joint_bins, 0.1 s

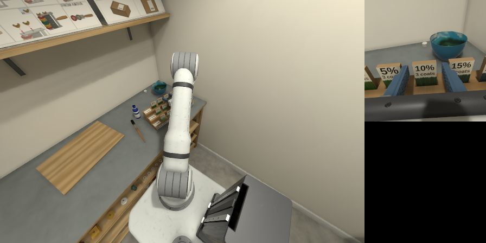R joints 62 47 113 124 64 17, 501 -467 974, 95 -19 -24, -20 -98 0, 56. Torso joints 547. Base. Camera -32 87 1574, 37 -53 -76, -82 -57 0

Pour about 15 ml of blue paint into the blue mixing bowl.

128 128 128 128 128 128 130 128 128 128 128
